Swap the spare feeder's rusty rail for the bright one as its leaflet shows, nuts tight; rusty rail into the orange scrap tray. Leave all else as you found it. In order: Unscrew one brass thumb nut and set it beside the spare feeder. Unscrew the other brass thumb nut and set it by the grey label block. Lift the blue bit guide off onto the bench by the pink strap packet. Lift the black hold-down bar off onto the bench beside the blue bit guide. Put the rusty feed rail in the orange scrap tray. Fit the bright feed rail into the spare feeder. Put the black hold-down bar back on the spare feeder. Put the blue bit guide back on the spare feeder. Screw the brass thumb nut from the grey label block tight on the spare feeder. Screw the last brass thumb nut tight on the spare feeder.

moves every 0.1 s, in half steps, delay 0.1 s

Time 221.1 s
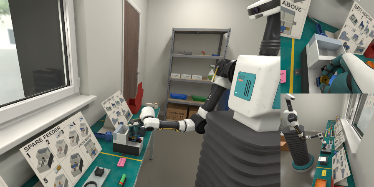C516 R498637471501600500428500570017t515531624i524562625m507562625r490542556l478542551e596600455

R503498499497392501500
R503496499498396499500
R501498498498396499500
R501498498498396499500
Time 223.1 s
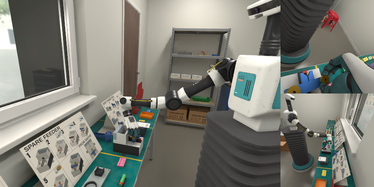C516 R498637471500600500551500414017t516530624i524562626m507562625r490543556l478542551e556571470

R504498500502542501500t500497500i499504500m500504500
R503498502502568501500t500493499i500509499m500508499r500499502l500499501
R504496500500588500500t500494500i499509499m500509499r500498504l500499504
R505492499499600502500i500504500m500505500r500496505l500499503
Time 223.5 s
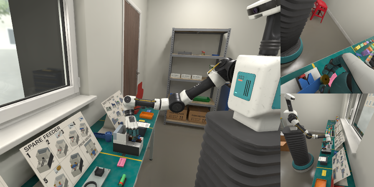C516 R498637472500600501523501403026t516526624i524567625m507567625r490543556l478541551e565578477

R505488496499604502500r500498506l501499505
R503486495499602502500m500499500
R503486495499598502500r500501503l500500503
R502490497498598503500r500500502l500500502
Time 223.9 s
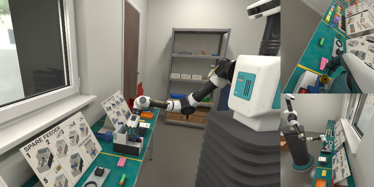C516 R498635472501600501452502412035t515522624i524572625m507572625r490540563l479540557e586586489

R500494496499600502500r500500502
R500496496499600502500
R499498497501602503500l500500501
R499498497502604501500
